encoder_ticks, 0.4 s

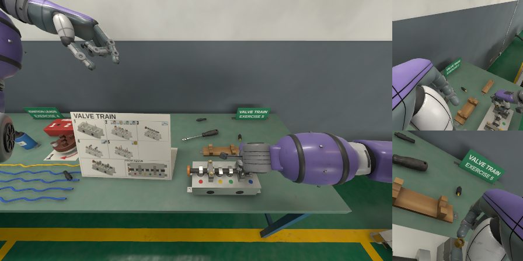R joints 89 51 -104 125 28 -84 106, 429 -182 109, 4 -2 -100, 93 -35 5, 9, tips 18 29 106, 18 62 108, 6 44 65, -10 42 58. L joints 90 41 -20 73 102 -111 13, 461 224 488, -41 -49 -77, -77 64 0, 25, tips 15 -19 125, 15 -75 125, 6 -43 74, -10 -40 66. Torso joints 514. Base. Head 0 42. Camera 116 0 576, 74 0 -67, 0 -100 0
3056,2633,863,3471,2362,1092,3256,9,18,29,106,18,62,108,6,44,65,-10,42,58,3076,2511,1822,2875,3212,790,2195,25,15,-19,125,15,-75,125,6,-43,74,-10,-40,66,514,0,0,2048,2047,2530

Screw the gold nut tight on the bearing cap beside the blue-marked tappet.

3162,2771,756,3429,2450,1588,2734,9,18,29,106,18,65,108,6,44,74,-10,40,64,3078,2511,1822,2875,3212,789,2196,25,15,-19,125,15,-75,125,6,-43,75,-10,-40,66,513,0,0,2048,2047,2529
